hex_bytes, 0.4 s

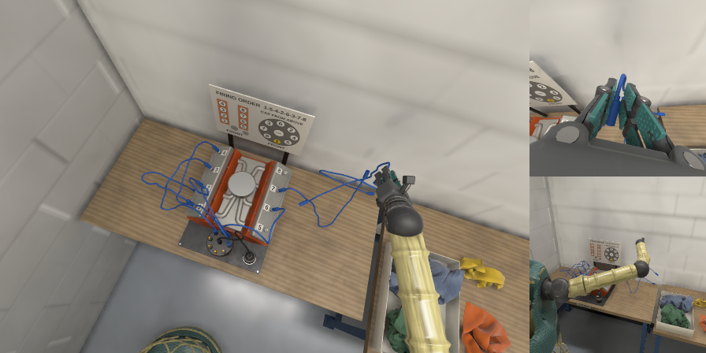R 447 761 347, 22 54 82, 83 34 -44, 16. Base. Camera 1303, 6 91 40, 100 -6 0

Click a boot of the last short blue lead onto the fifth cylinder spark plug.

B256725388728A0814EC3800800800
